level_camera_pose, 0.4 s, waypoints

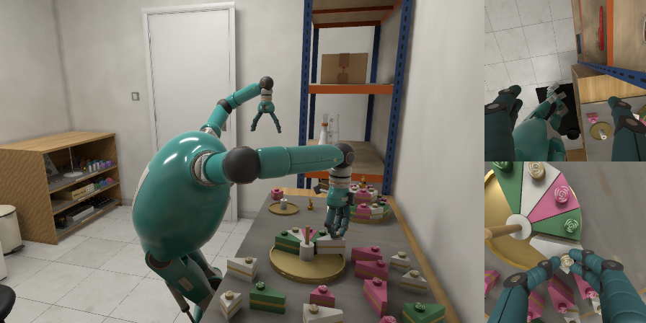R 278 439 856, 0 100 0, 70 0 71, 11, tips 0 -15 145, 12 13 146, -12 13 146. L 123 247 1639, 0 100 1, 89 0 -45, 126, tips 0 75 145, 12 -74 147, -12 -74 147. Base. Camera 541, 0 25 97, 100 1 0
R570610464500600500570500571011t500500500i500500500m500500500 L531562660500600501589500455126t500500500i500500500m500500500 B500500500

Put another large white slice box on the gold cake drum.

R568612465500600500569500572000t500506498i500495498m500495498
